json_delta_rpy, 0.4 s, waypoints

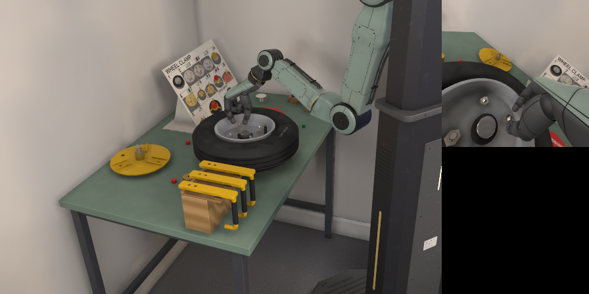R 544 217 867, 0 0 -100, 76 65 0, 13, tips 19 34 149, 21 78 151, 8 53 88, -13 49 79. Base. Camera -956 907 1647, 82 -33 -47, -42 -91 -8

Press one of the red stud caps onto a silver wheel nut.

{"arm": {"position": {"x": 14.1, "y": 14.2, "z": 36.6}, "rotation": {"roll": 0.0, "pitch": 0.0, "yaw": -0.3}, "grip": 0.14, "thumb": {"thumb_x": 1.0, "thumb_y": -2.0, "thumb_z": 0.0}, "index": {"index_x": -1.0, "index_y": 2.0, "index_z": 0.0}, "middle": {"middle_x": 0.1, "middle_y": 0.0, "middle_z": 1.7}, "ring": {"ring_x": 0.0, "ring_y": 0.1, "ring_z": 0.4}}, "base": {"forward": 0.1, "left": 0.0, "turn_left": 0.0}}
